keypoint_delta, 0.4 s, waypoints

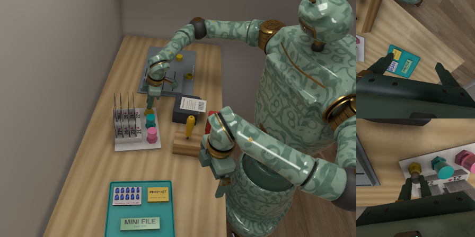R -58 871 897, -17 99 -3, 15 0 -99, 21. L 147 678 423, 0 100 0, 30 0 -95, 110. Base. Camera 955, 6 73 68, 100 -8 0

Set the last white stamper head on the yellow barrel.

R500510497503500481497500523 L500499500 B500500500
